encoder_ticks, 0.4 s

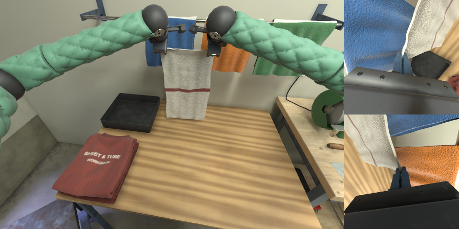R joints 85 43 -70 115 44 -93 -19, 845 -169 1265, 75 -11 -65, 64 -9 76, 3. L joints 86 33 -73 108 47 -83 -27, 875 33 1265, 75 -11 -65, -64 9 -76, 3. Torso joints 743. Base. Head 0 41. Camera 150 -1 1510, 75 0 -66, 0 -100 0
3012,2541,1248,3357,2553,994,1833,3,3031,2429,1219,3280,2581,1106,1742,3,743,0,0,2048,2049,2515

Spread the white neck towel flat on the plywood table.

2992,2542,1247,3384,2572,972,1856,0,3015,2446,1217,3312,2602,1087,1750,0,743,0,0,2048,2051,2516
